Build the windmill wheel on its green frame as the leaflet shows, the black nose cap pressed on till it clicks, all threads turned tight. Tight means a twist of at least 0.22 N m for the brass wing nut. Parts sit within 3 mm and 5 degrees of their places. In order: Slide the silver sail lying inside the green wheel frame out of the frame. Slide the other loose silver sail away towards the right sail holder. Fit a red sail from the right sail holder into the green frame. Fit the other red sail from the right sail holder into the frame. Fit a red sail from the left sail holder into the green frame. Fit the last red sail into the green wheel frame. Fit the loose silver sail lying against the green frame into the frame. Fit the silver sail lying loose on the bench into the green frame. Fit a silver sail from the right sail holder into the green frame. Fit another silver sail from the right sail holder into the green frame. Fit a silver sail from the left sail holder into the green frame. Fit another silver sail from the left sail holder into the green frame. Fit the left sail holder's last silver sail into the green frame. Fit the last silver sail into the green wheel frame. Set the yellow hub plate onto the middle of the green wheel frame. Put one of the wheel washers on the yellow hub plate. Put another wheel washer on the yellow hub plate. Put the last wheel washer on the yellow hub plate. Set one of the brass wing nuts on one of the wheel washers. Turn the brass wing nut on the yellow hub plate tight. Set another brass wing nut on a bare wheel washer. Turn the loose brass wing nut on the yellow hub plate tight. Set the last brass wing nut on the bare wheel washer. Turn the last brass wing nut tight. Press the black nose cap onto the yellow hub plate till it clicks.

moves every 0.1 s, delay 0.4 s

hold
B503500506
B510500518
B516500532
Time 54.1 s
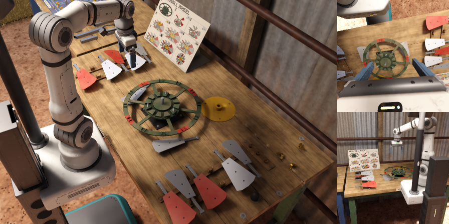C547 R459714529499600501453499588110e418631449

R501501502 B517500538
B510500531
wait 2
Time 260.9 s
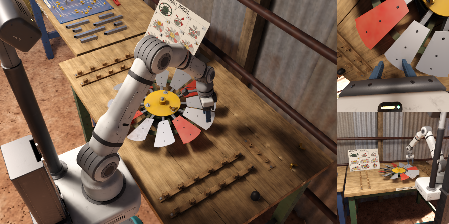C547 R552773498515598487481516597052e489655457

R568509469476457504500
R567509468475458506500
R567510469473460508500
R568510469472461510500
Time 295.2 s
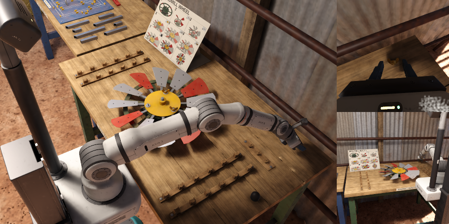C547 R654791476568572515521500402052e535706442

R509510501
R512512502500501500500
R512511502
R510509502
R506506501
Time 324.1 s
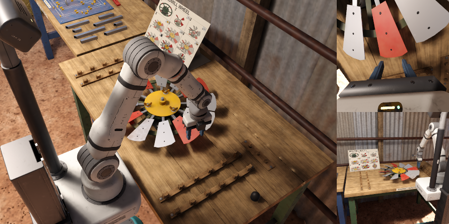C547 R535773470499600501594501535051e483643439

R551506451500516499500
R551506451499517499500
R551507452499517499500
R551509453499516500500
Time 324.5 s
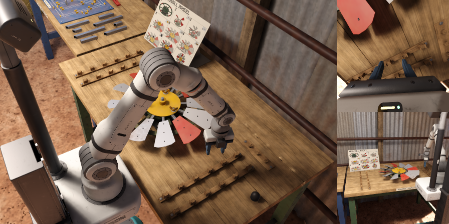C547 R555775450500600501599500513051e494647431

R548512456500515500500
R543515460500513499500
R532517469499510499500
R522518479499507499500
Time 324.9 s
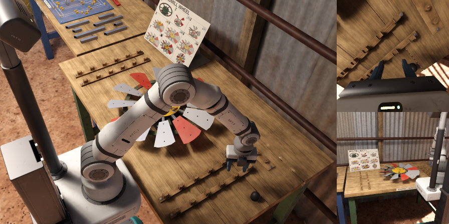C547 R575778431500600501599500490051e506654422

R512517490
R505513496500502500500
R501507499
hold
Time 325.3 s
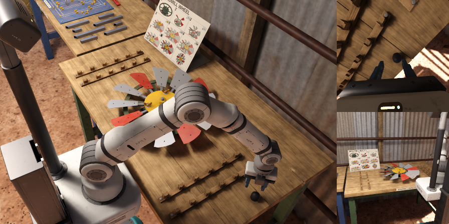C547 R590784416500600501596500474051e518664414

hold
hold
hold
R500504501
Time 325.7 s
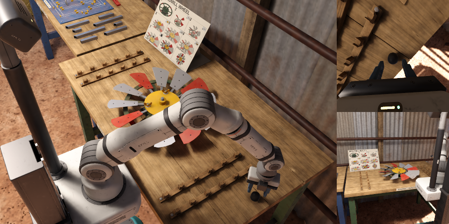C547 R592789414500600501596500471051e522669413

R500510501500500499500
R500518500
R500522500
R500521500
R500514500
R500507500
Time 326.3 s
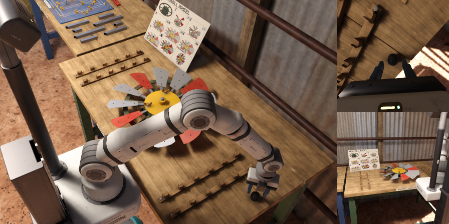C547 R592791414501600501596500471051e522670413

hold
hold
R500499500
hold
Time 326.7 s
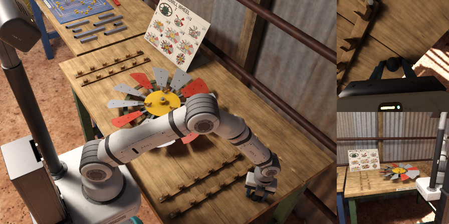C547 R592798414501600501596500471051e525674413

hold
R500500500500500500460
R500500500500500500460
R500500500500500500460
R500499500500500500460
R500499500500500500464
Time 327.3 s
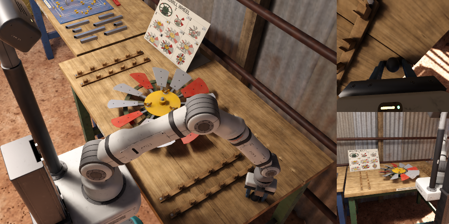C547 R592799414501600501596499471051e526674413

hold
hold
hold
R500496500
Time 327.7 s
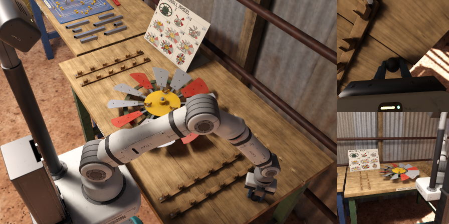C547 R592799414501600501596499471035e526674413

R499492501
R495484505500498500500
R489478511500496500500
R480472523500494500500
R472471533500492500500
R464473543500489501500
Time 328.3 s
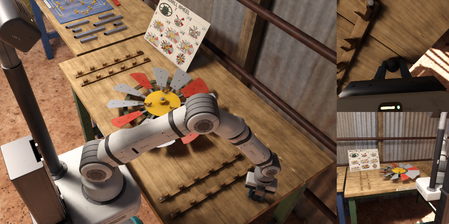C547 R592797414501600501596499471035e525673413

R458476549500487501500
R455479553500486501500
R454480554500486500500
R454482554500486500500
